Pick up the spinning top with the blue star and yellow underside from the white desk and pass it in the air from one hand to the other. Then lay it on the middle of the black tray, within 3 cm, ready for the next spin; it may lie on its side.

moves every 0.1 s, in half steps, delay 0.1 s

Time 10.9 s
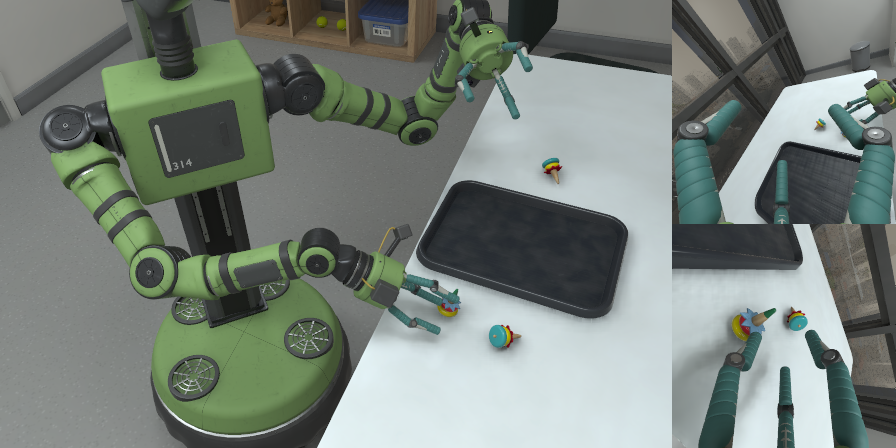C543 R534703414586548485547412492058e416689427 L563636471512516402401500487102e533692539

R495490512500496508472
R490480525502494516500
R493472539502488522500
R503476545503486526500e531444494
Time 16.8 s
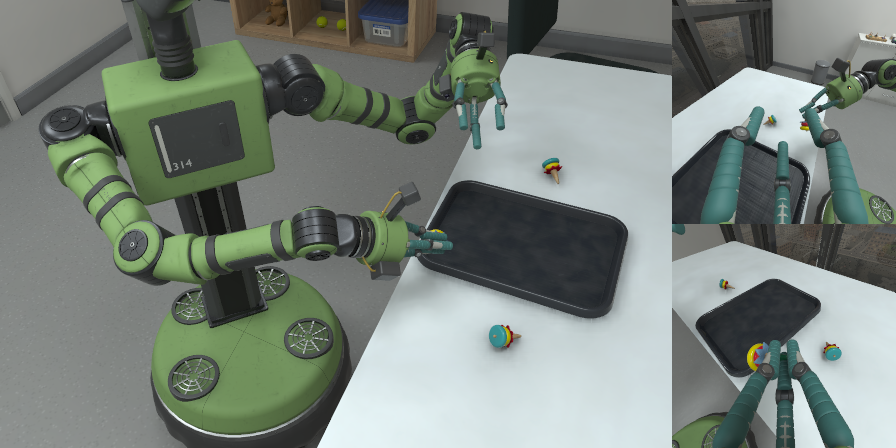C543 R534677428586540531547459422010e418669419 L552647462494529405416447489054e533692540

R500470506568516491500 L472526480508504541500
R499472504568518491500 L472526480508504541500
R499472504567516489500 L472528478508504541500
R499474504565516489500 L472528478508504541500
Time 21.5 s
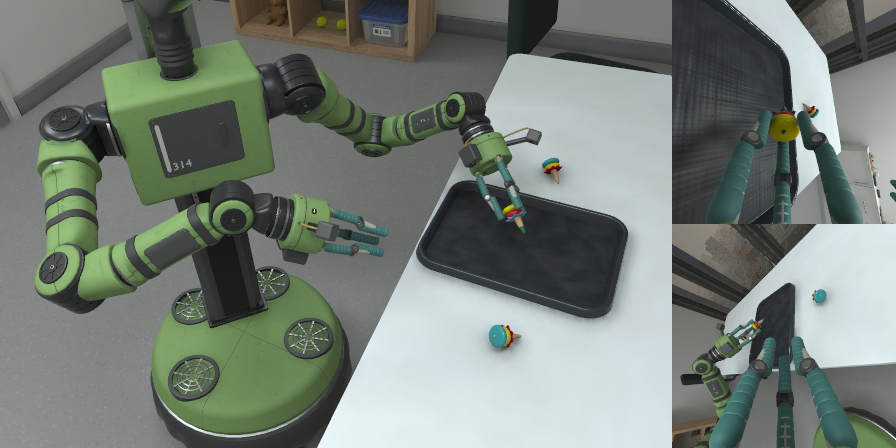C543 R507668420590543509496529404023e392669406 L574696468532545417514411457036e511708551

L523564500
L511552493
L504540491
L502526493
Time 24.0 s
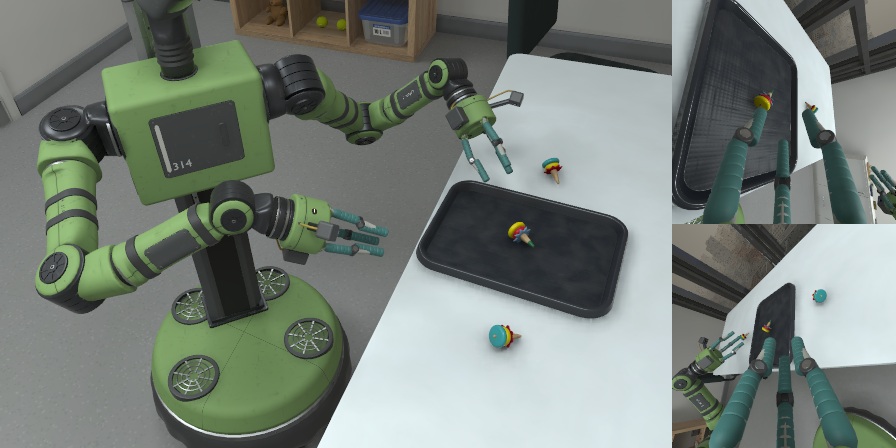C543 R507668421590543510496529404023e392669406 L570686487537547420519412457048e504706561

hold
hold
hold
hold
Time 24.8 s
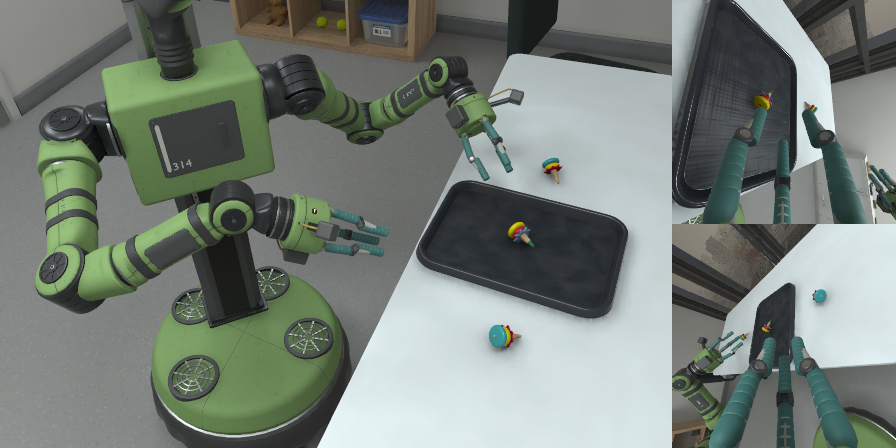C543 R507668420590543509496529404023e392669406 L570686487536547419519412457048e505706561

done
